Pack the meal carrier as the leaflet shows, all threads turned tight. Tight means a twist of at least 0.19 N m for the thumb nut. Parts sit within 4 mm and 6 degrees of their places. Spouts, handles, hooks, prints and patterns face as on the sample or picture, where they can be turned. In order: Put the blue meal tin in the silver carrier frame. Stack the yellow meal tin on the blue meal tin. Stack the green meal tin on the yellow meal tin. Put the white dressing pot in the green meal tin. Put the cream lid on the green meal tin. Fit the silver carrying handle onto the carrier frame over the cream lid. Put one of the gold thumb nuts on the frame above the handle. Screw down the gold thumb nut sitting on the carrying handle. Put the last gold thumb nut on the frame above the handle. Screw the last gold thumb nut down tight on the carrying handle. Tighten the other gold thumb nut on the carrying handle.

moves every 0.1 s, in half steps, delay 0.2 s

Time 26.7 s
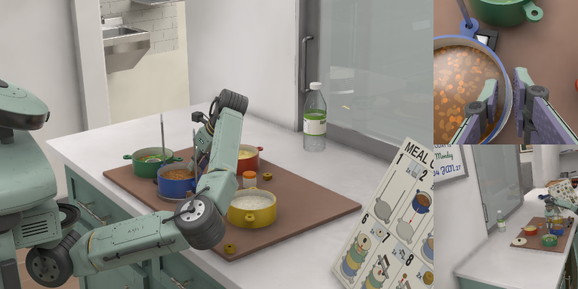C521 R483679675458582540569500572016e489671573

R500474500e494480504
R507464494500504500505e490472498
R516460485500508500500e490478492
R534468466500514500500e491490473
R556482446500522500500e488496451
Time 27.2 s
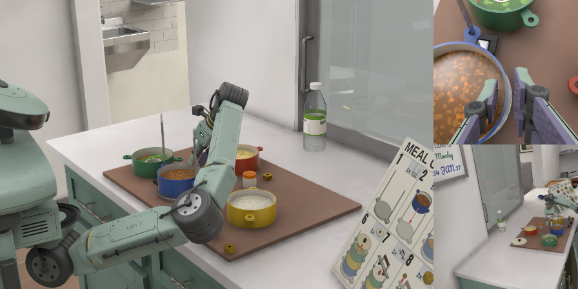C521 R484672673460582541571500570021e487666573

R569492434502528501500e485500437
R573496429502530501500
R573496429500530500500
R571498430498528499500
R571498428498530499500
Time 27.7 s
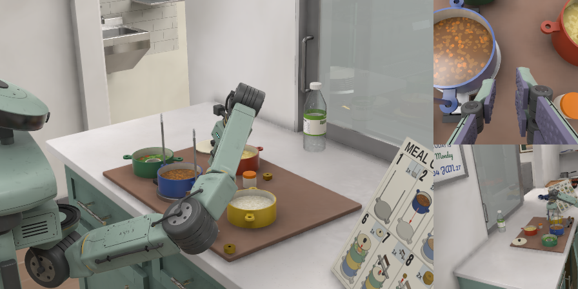C521 R502669656471581550586500550021e483666557

R573500429500530500500
R573500429500530500500
R571500430500528500500
R570500432500528500500
R563502440498526499500
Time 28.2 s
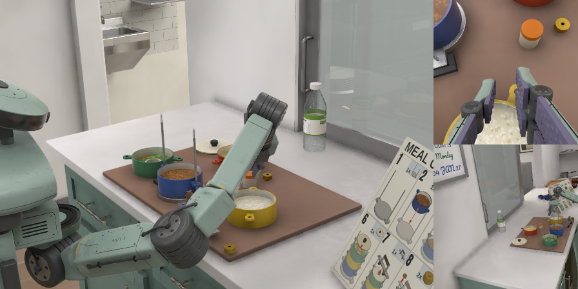C521 R522668636486581557597500524021e478667546

R550504450498522499500
R534504466500514500500
R520504480500508500500
hold
hold
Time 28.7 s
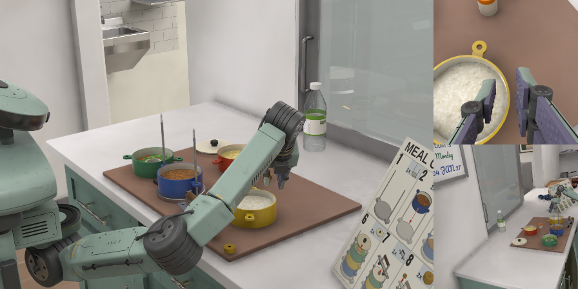C521 R534669624495581558600501508021e476667542

hold
hold
R501512503501502498500
R501524503
R500530500
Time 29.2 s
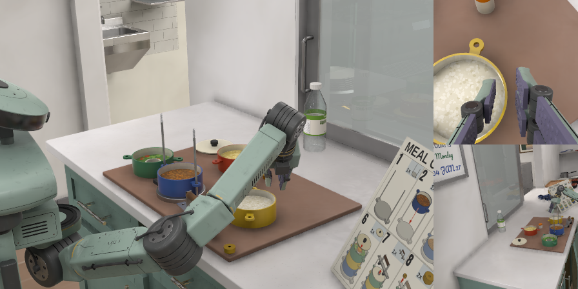C521 R534670624496581558600500507021e476668541

R500532500e497510486
R500532500e498508489
R500530500e498516489
R500526500
R500522500
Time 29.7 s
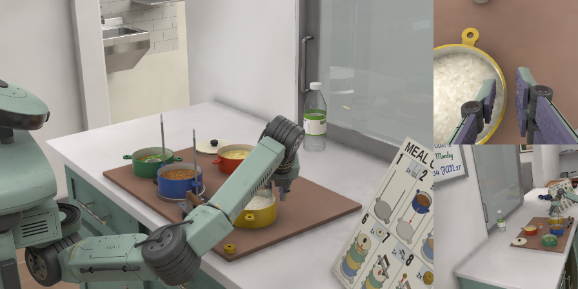C521 R534679625496581558600500507021e475672538

R500512500
hold
hold
R500500500498500499479
hold
R500500500500500500500
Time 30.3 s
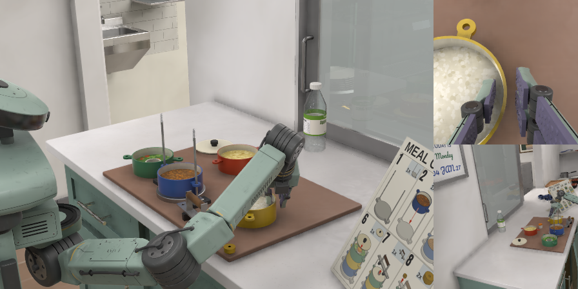C521 R534682625496581558600500507021e475673537

hold
hold
hold
hold
hold
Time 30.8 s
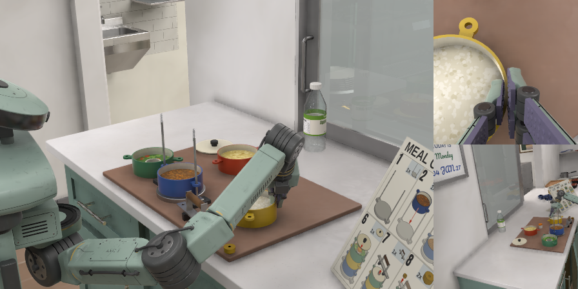C521 R534682624497582558600499507003e475673537

R500490500
R500472500
R498458499
R498456499
R498468499
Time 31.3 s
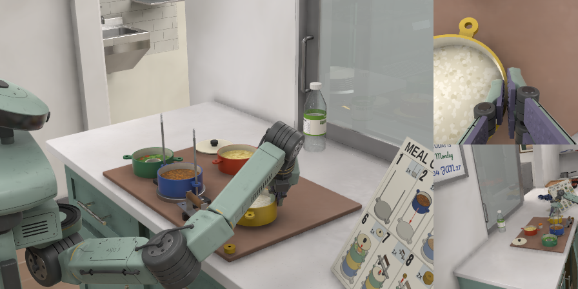C521 R534678625497582558600499507002e475671538

hold
hold
hold
R494490515
R487480536
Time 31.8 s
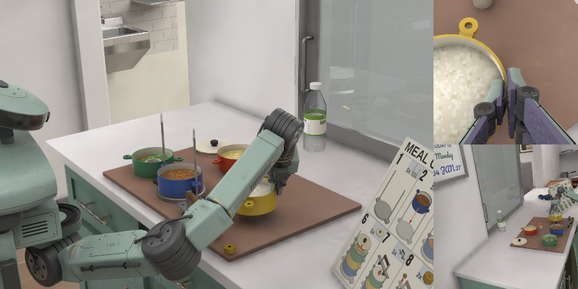C521 R534673624497582558600499507002e475669540

R479466558
R470454574
R466448586
R462446591501498503500
R459448589501486503500
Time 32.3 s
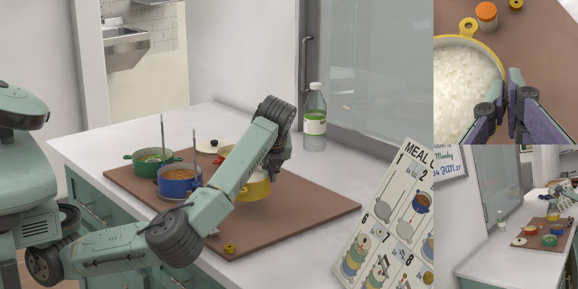C521 R529665639497582558600499507002e478662549

R454446585502474501500
R451444582500466500500
R443442579500462500500
R438444571502464501500
R431442566502464501500
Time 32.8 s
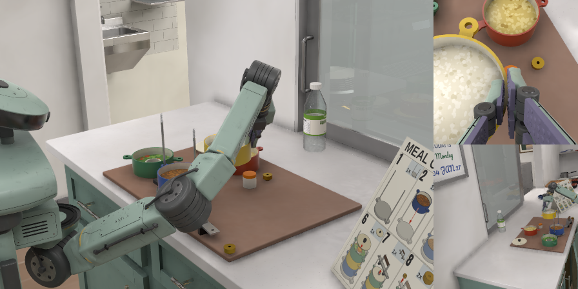C521 R517651662484582555596500528002e481653573

R423444553502464501500
R415450541500462500500
R408466519500464500500
R411482499499468502500
R435496485501476503500
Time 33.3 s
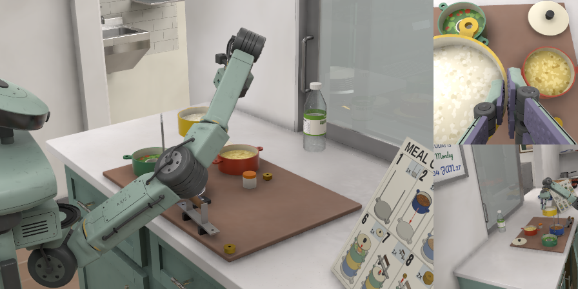C521 R496637677467582547580499559002e478646592

R461504484499484502500
R483506489
hold
hold
R501498498499500502500
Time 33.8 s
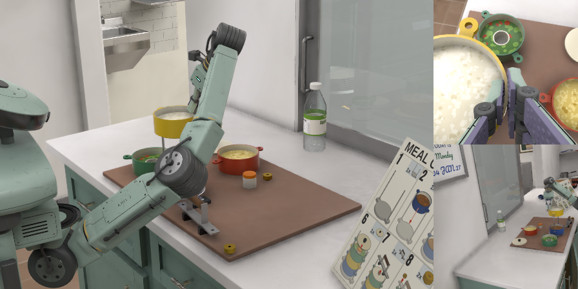C521 R483637675460582541570498571002e479648590

hold
R500504500499498502500
R499512502e502502494
R499516502497498503500
R499516497
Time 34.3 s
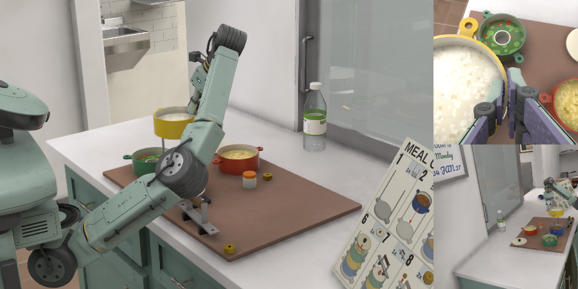C521 R483638675459581541569499572002e479649589

R499524497
R501536498
R503552499
R500568500
R500572500
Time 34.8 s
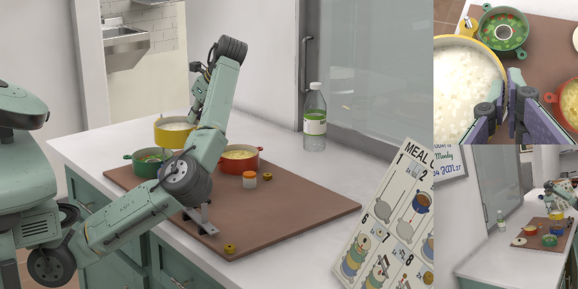C521 R483647675458581540569500572002e482654584

R501568498
R501552496
R499536497
R501522498
R500516500
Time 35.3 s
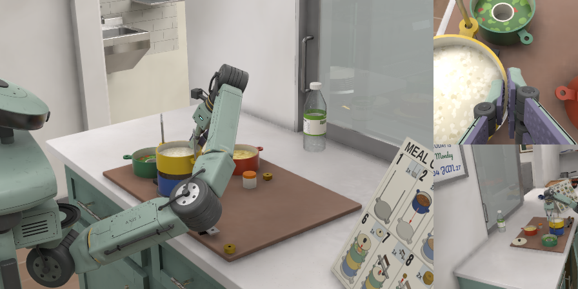C521 R483664675458581540569500572002e487664578

R500508500
hold
R501500498
hold
R498502499500500500510
hold
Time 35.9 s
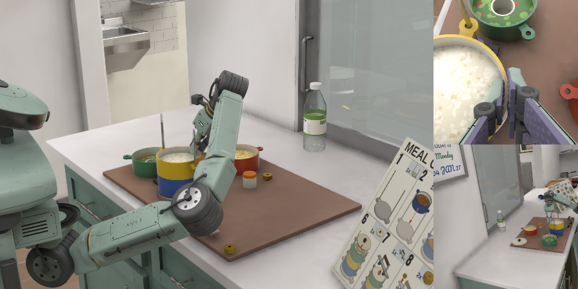C521 R483666675458581540569500573002e487665577

R500502500
hold
R500498500
R500484500
R500468500500500500505
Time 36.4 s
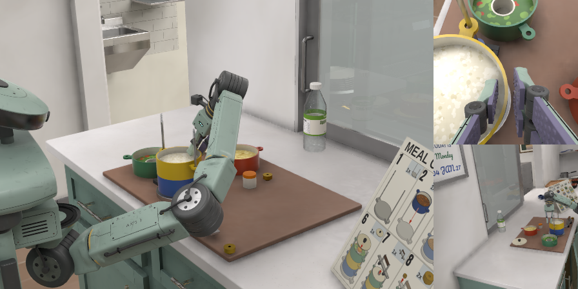C521 R483666675458581540569500572016e487665577

R499454504500496500500
R498444512502492501500
R495440532501484503500
R487444553503476503500
R478460566503472503500
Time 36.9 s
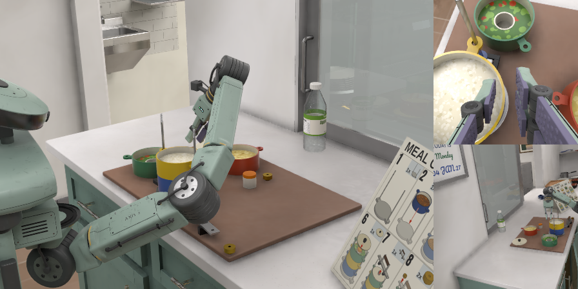C521 R482654678454581538564500577021e485658587

R473476567503474503500
R477490551501480503500
R484498532502488501500
R493502514502494501500
R499500504
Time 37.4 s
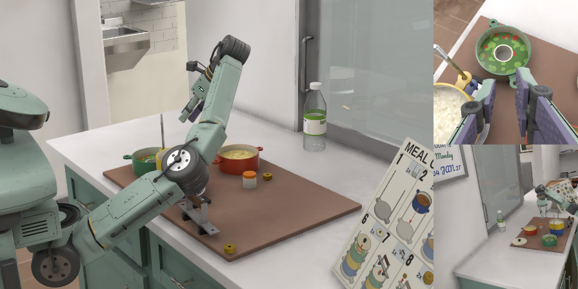C521 R477647692445579529547500588021e479654610

hold
hold
hold
B498504498
B494511494
B489518489
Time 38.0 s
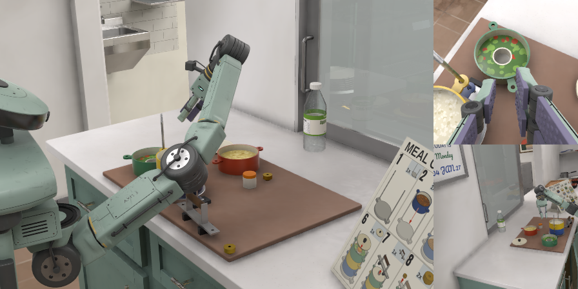C521 R477647693445578529546500589021e479654611

B485525486
B482530483
B480535480
B479538478
B478539478
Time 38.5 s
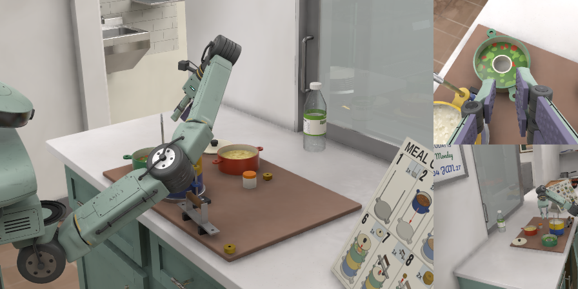C521 R470647695447578532551500586021e467655613

B478538478
B479537479
B481534481
B483530483
B486524486
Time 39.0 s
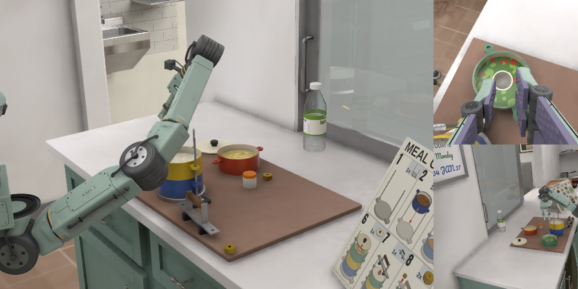C521 R461647698449578536558500581021e452655617

B490518489
B494511493
hold
hold
hold
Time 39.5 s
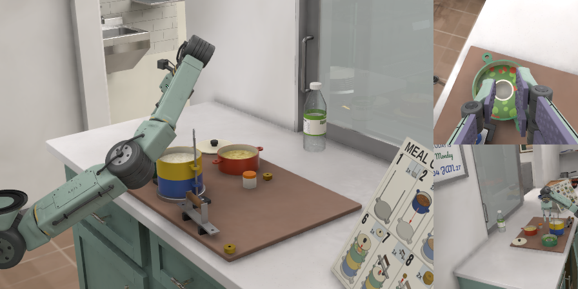C521 R457647700451578538561500579021e446654619

hold
hold
R485490503
R468482508
R446484519502494502500
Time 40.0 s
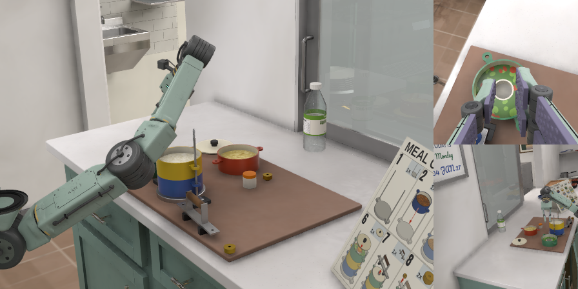C521 R457647700451578538561500579021e446654618

R436494527502486502500
R454514539502484502500
R486536546502486502500
R517556552501484504500
R539568552501482504500
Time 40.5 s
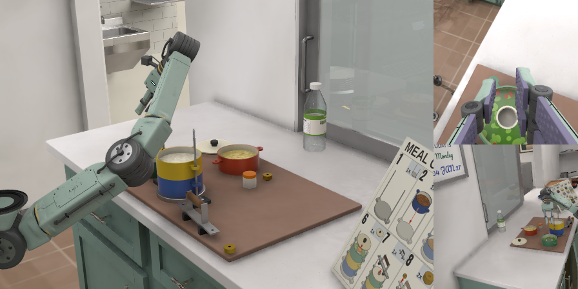C521 R445648709446577533552500585021e445656624

R545574543502482502500e494524566
R539572529502482500500e490512547
R526558515502488500500e496508522
R511538506500494500500e503510507
R504518501500496500500
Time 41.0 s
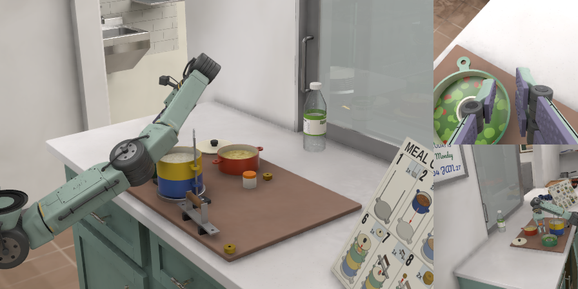C521 R454667718439575525538500593021e444662639

hold
hold
hold
hold
Re495482493
Re492472490
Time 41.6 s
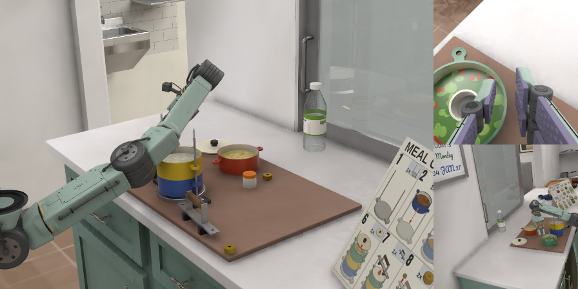C521 R455669719438575524536500593021e444663639

Re489472492
Re489474494
Re487474496
Re486474498
Re486476499
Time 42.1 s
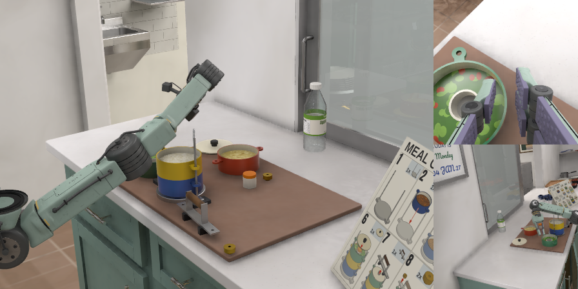C521 R455669719438575524536500593021e441655637

hold
hold
hold
R500514500
R500528500e515512482
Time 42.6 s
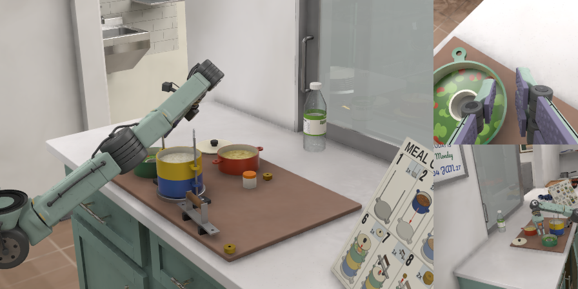C521 R455669719438575524536500593021e439652637

R502536500e520522479
R502536500500502500500e520524481
R500534500e517520483
R500532500
R500530500
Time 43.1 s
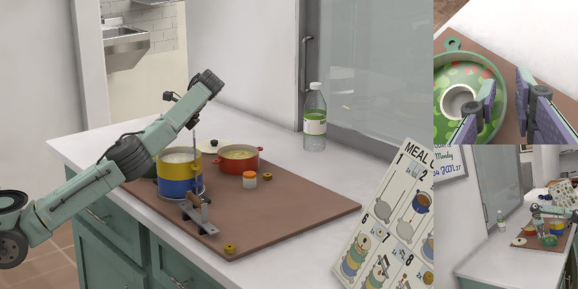C521 R455678719439575524537500593021e444657632

R500524500
R500512500
R500504500
R500500500
R502500500500500500479
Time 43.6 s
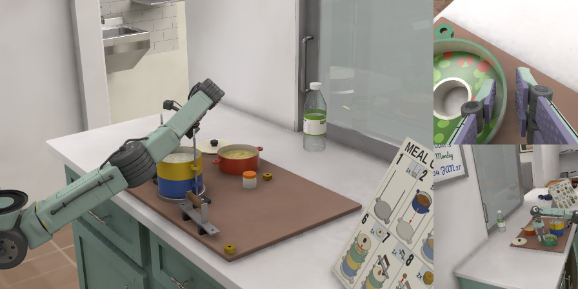C521 R455683719439575524537500593021e446659630

hold
R500500500
hold
hold
hold
hold
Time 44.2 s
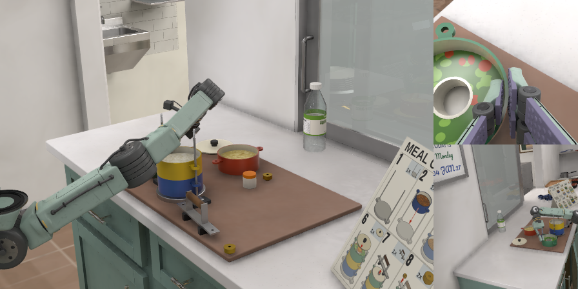C521 R455683719439575524537500593004e446659630

hold
R500490500
R500472500
R498460500
R498460498
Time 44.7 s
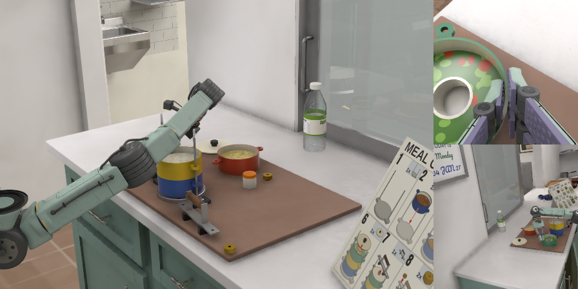C521 R455681719439575525537500593003e445658631

R500472500
R500486500
hold
hold
R500500500498500500500
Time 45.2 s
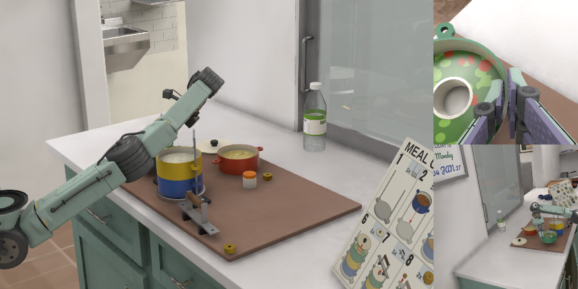C521 R455674719439575525537500593003e443657634

hold
hold
R489486492
R474468485e502492476
R458448472e507494461
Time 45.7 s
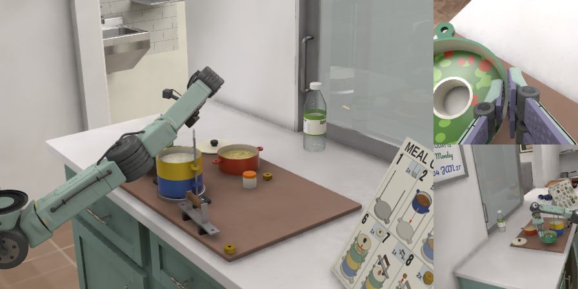C521 R455674719439575524537500593003e443656633

R450438461e509496453
R448432448500504502500e509494441
R453428437500508502500e507492430
R471426426500518502500e506494424
R490430419498526502500e504498421
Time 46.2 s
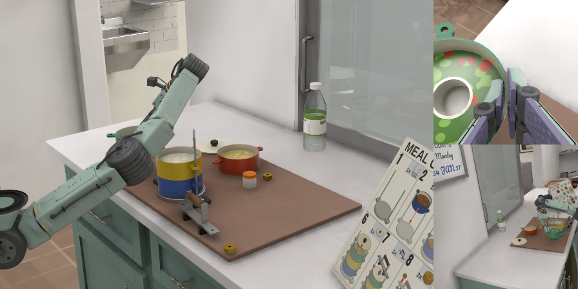C521 R443659708440576526539500592003e445653618

R515434415498530502500e499498425
R535442417500528502500
R550450416500530502500
R559458419500530502500
R570466425500530502500
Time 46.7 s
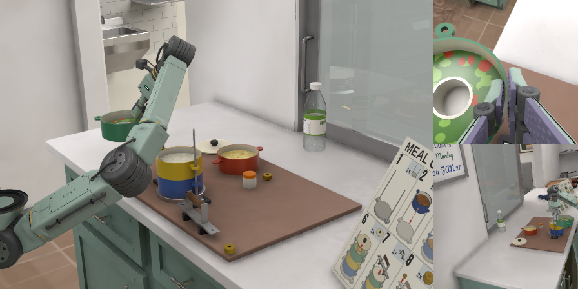C521 R445641686448576540561499579003e444651597

R579476433498530500500
R591488447498530500500
R599498467500530500500
R599506491500530500500
R592512510498528500500
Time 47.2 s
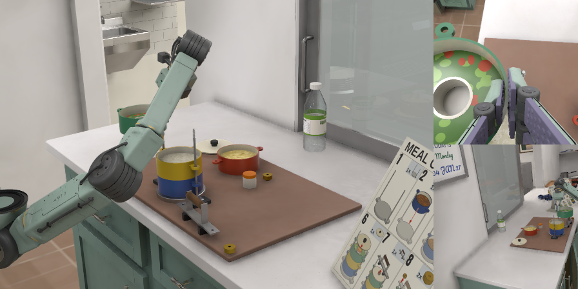C521 R467635668462575553581500559003e441649590

R566512518498520500500
R544508516500514500500
R521504508
hold
hold
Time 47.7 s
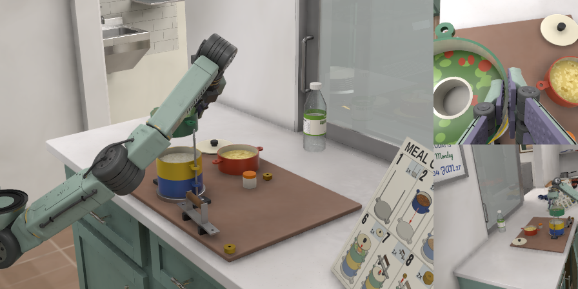C521 R485637670472575560591500542003e442648598

hold
R500508502
R500514502
R500516500502500500500
R500516500
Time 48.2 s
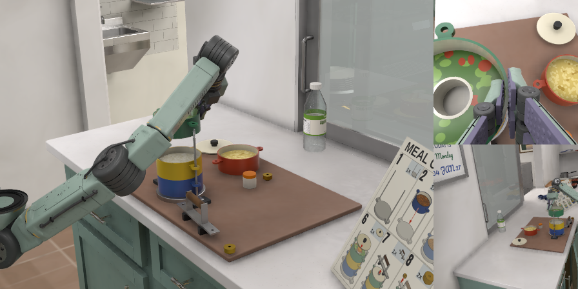C521 R485639671473576560591499542003e443649596

R500520498e500508480
R500526500
R498538500
R498548498
R500544498
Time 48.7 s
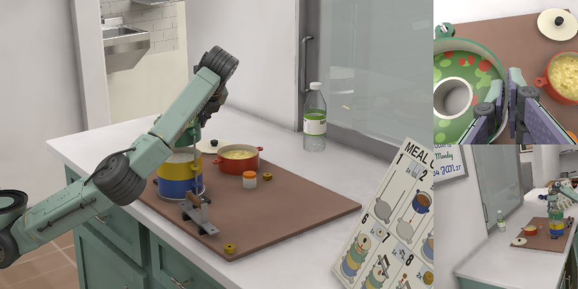C521 R485646671473575560591499542003e444653589

R500530498
R500520500
R500516500
R500510498
hold
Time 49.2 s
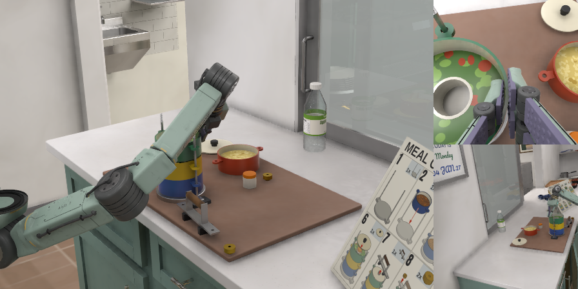C521 R485655671473575560591499542003e445658584

hold
hold
R500502500500500500510
hold
hold
hold
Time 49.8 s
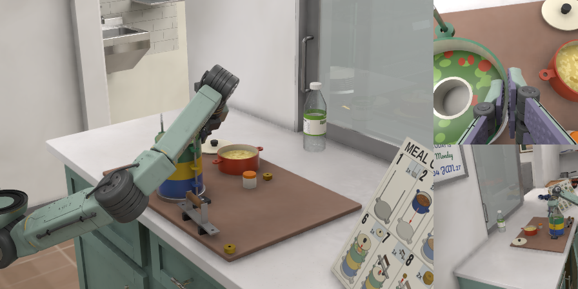C521 R485655671473575560591499542008e445659583

R500488500
R500470500
R504458501498504500535
R516456503496510499500
R534468504494518499500
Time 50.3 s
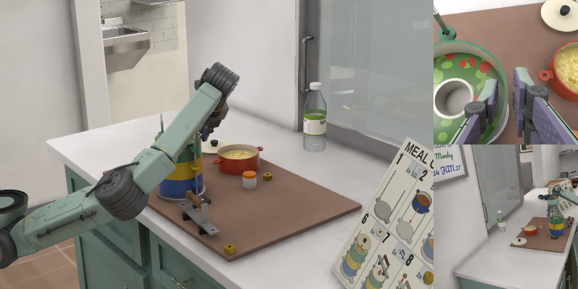C521 R486651670473575560591499542016e444655587

R554486504491528496500
R567502502489534496500
R569510502487538496500
R568518504486538498500
R566526504488536498500
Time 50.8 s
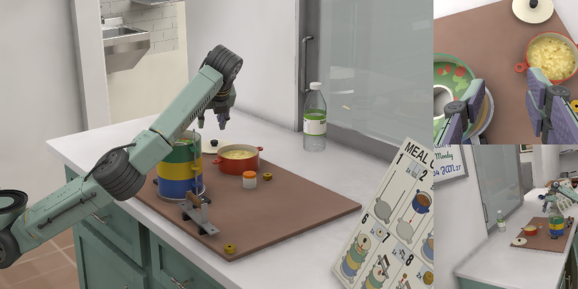C521 R498646671488580559598500520051e443649597

R560536503488536498500
R553546501486538499500
R542554502486538501500e509516497
R535560500487536502500e515528484
R525560498489534502500e514528478
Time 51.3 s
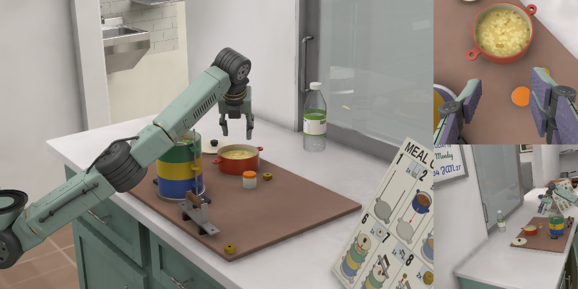C521 R514656672507587548599500485051e444650603

R517560497489534502500e514526478
R511550498491528503500e513526486
R506536499493520503500
R502520500496510501500
hold
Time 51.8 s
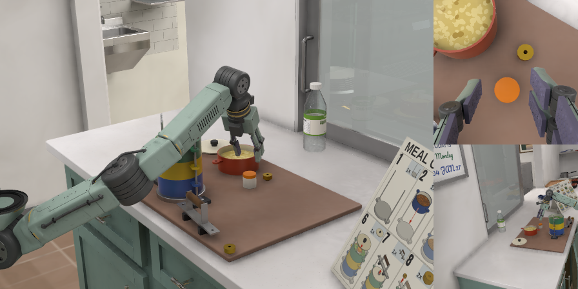C521 R519671672517592536590500457051e447657599

hold
hold
R500514500
R500526500502500502500
R500534498
